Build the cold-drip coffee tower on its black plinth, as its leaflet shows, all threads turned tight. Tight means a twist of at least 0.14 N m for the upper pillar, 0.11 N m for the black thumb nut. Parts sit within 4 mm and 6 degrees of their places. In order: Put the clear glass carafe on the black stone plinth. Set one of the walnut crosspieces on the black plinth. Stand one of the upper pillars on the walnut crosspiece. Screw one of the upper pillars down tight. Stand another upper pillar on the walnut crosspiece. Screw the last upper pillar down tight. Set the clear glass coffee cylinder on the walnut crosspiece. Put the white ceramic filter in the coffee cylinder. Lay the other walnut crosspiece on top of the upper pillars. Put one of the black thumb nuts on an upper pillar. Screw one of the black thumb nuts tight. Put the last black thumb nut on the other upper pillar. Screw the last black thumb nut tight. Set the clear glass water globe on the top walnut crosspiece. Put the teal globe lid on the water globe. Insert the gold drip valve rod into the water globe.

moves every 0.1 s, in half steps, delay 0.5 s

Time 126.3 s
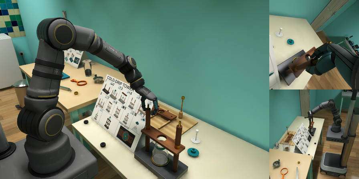C525 R518609429499600501587501451029t512519604i518560606m503561605e447521393

R504498501501440498500
R506498499501444498500
R504498501501446498500
R502498501501446498500e522502485
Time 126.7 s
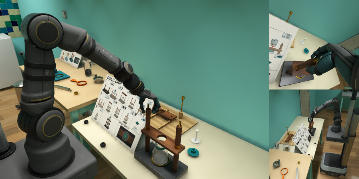C525 R518610429498600501599502516029t512519604i518560606m503561605e443517382

R501500503501434498500
R502498501501416498500e548508474
R503498502504398498500
R503496502506380499500
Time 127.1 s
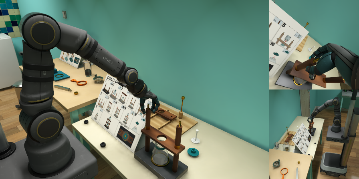C525 R518610429498600501587501550029t512519604i518561606m503561605e444517379

R503496502506364499500
R502498501503356499500
R501500498501352498500
R501502496501352498500
